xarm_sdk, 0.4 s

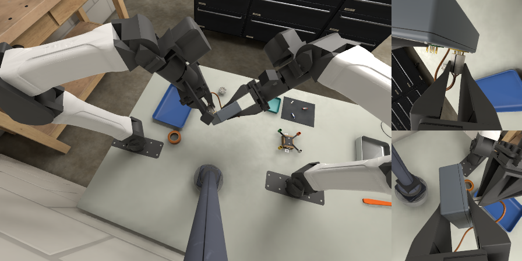R 139 -2 252, -43 69 -58, 62 69 37, 28. L 167 50 214, 30 -44 -84, -48 70 -54, 18. Camera -101 16 623, 41 11 -91, 27 -96 0
right.set_servo_cartesian([138.6, -2.4, 252.5, 147.4, -46.2, 163.1])
right.set_gripper_position(313)
left.set_servo_cartesian([167.4, 50.1, 213.6, -147.6, 0.1, -145.6])
left.set_gripper_position(201)

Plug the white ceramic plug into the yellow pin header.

right.set_servo_cartesian([139.4, -1.5, 253.8, 146.2, -46.0, 164.1])
right.set_gripper_position(199)
left.set_servo_cartesian([165.5, 48.1, 212.8, -147.8, -0.1, -145.9])
left.set_gripper_position(88)
